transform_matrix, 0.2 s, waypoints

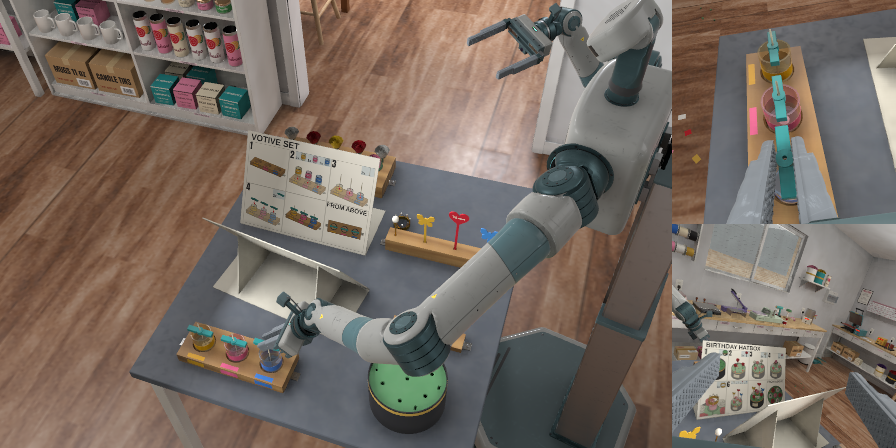R 440 -243 513, 53 84 -8, 84 -51 18, 128. L 636 604 130, 66 12 -74, 18 -98 0, 17. Base. Camera -85 1278 1634, 38 -55 -75, -86 -51 -6
right matrix: -0.110 0.839 0.533 0.440 0.168 -0.513 0.842 -0.243 0.980 0.182 -0.085 0.513; gripper: 0.128
left matrix: 0.729 0.184 0.659 0.636 0.136 -0.983 0.124 0.604 0.671 -0.001 -0.742 0.130; gripper: 0.017
base: 0.000 0.000 0.000

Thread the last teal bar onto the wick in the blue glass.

right matrix: -0.112 0.839 0.533 0.440 0.168 -0.513 0.842 -0.244 0.980 0.183 -0.083 0.513
left matrix: 0.731 0.183 0.657 0.636 0.140 -0.983 0.118 0.603 0.668 0.006 -0.744 0.101; gripper: 0.000
base: 0.000 0.000 0.001
